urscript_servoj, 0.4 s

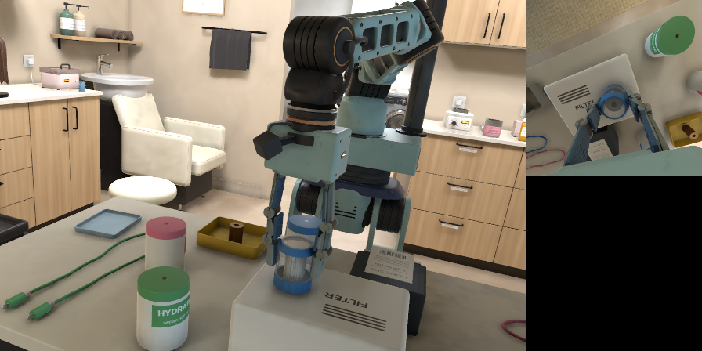R joints -22 71 -58 50 -125 -81 -13, 698 22 1003, -1 1 -100, -10 -99 -1, 52. Torso joints 446. Base. Camera 1230 146 1275, -91 -31 -28, -35 93 9
servoj([-0.3894, 1.2317, -1.0073, 0.8720, -2.1884, -1.4080, -0.2254])
rq_move(158)
set_torso([0.446])
set_base([0.000, 0.000, 0.0000])

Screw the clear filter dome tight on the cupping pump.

servoj([-0.4138, 1.2704, -1.1048, 0.8657, -2.1079, -1.4425, 0.6143])
rq_move(175)
set_base([0.000, 0.000, 0.0001])
